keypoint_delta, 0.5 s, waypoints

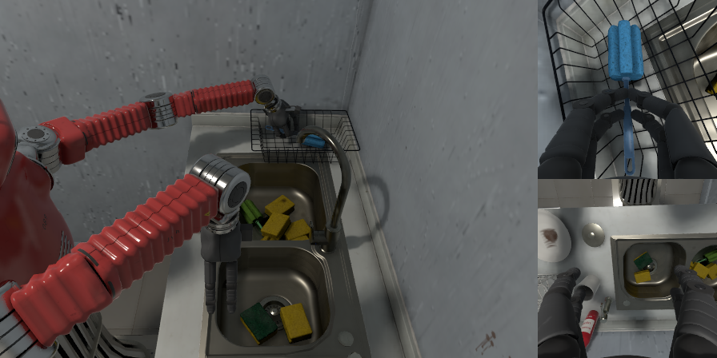R -53 664 430, 0 100 0, -4 0 100, 126, tips 18 -74 147, 18 74 147, -18 74 147, -18 -74 147. L 127 886 1175, 48 85 23, -28 39 -88, 0, tips 18 6 144, 18 -5 144, -18 -12 146, -18 13 146. Camera 1796, 4 69 72, 100 -5 0

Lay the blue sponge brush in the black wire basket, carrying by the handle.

R500500500 L500513500492512473509489526t500517502i500482503m500490500r500509500
